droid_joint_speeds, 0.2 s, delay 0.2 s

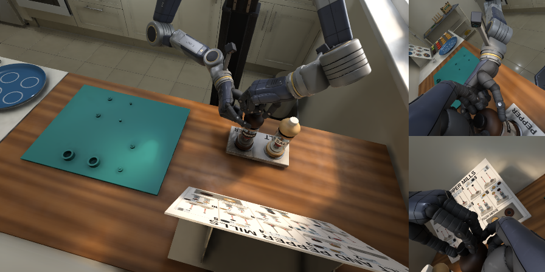R joints 31 22 -86 93 -40 -28 146, 502 122 1003, 34 92 -21, 94 -35 0, 33, tips 15 14 124, 15 80 125, 6 45 62, -10 43 55, -22 42 51. L joints 30 60 -49 73 82 -102 -67, 504 128 1033, 0 0 -100, 19 98 0, 34, tips 16 -22 124, 24 -71 125, 6 -71 125, -10 -40 62, -21 -39 56. Torso joints 652. Base. Camera 928 48 1463, -57 -8 -82, -24 97 7

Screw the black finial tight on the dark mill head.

[0.00, -0.01, 0.00, -0.01, -0.02, 0.01, 0.01, 0.80, -0.007, -0.107, 0.030, -0.012, 0.108, 0.029, 0.000, 0.000, 0.000, 0.000, 0.000, 0.000, 0.000, 0.000, 0.000, 0.01, 0.07, -0.01, 0.00, 0.07, -0.02, 0.05, 0.64, 0.000, 0.000, 0.000, 0.000, 0.000, 0.000, 0.000, 0.000, 0.000, 0.000, 0.002, 0.007, 0.000, 0.000, 0.000, 0.004, 0.000, 0.000, 0.00]
